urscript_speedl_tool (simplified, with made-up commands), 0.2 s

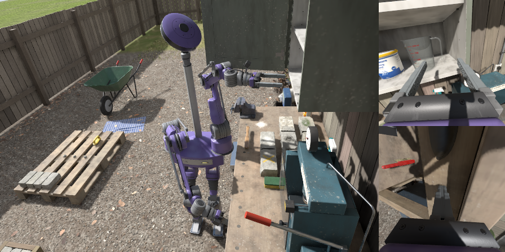R 106 1252 921, 84 43 -32, 40 -90 -15, 0. L 362 509 1135, 91 0 -42, -42 6 -91, 80. Camera 1304, -7 52 85, 99 13 0

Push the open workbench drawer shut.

right: speedl(in_tool([0.000, 0.003, 0.005, 0.00, 0.00, 0.00]), a=5)
right: rq_move(255)
left: speedl(in_tool([0.000, 0.000, 0.000, 0.00, 0.00, 0.00]), a=5)
left: rq_move(1)
